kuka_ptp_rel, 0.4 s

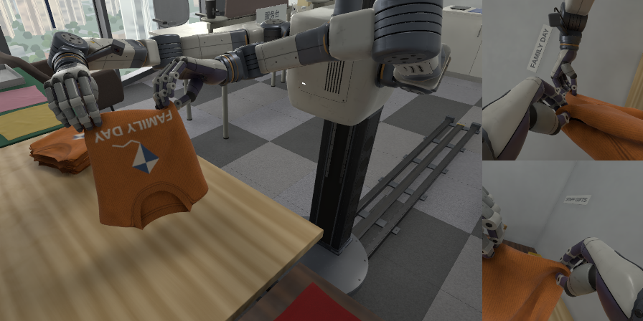R joints 86 33 -67 54 -40 55 126, 726 -108 1116, 15 66 -73, 41 64 66, 4, tips 15 42 122, 21 61 125, 4 61 125, -12 57 122, -27 59 109. L joints 117 10 -109 110 21 -80 76, 597 -71 1116, 82 18 -55, -54 57 -61, 1, tips 17 -43 122, 21 -60 125, 4 -59 125, -12 -55 122, -27 -56 109. Torso joints 631. Base. Camera 937 450 1387, -61 -57 -55, -69 73 0

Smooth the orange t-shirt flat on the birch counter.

R: PTP_REL {A1 -0.29, A2 0.28, A3 0.15, A4 0.51, A5 0.00, A6 -0.68, A7 -0.10}
R: GRIP(0.0)
L: PTP_REL {A1 -0.02, A2 -0.12, A3 0.01, A4 -0.12, A5 0.03, A6 0.01, A7 -0.03}
L: GRIP(0.0)
SET_base({forward 0.0, left -0.1, turn_left 5.87})
